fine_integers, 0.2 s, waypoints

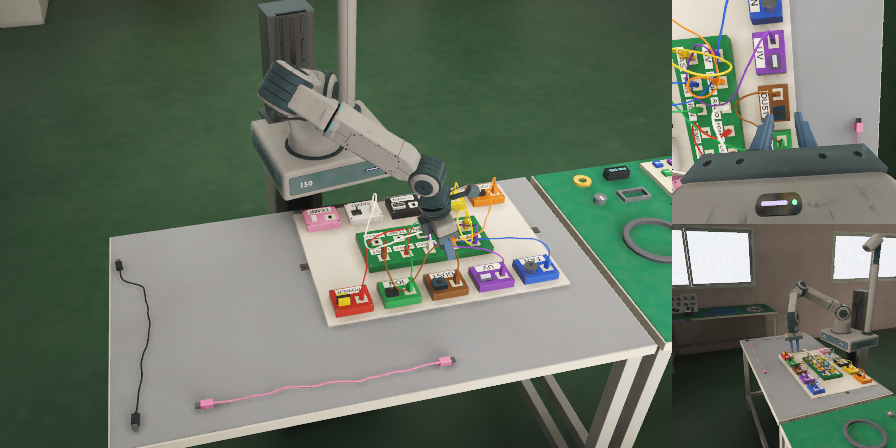R 573 133 159, 4 28 -96, 99 -14 0, 29. Base. Camera 1667 -583 1241, -73 29 -62, 37 93 0
57277,13256,15915,-22180,-19237,-3262,2947,0,0,0

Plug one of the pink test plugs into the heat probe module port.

64435,6317,15777,-20741,-18005,-5659,2947,59,0,1
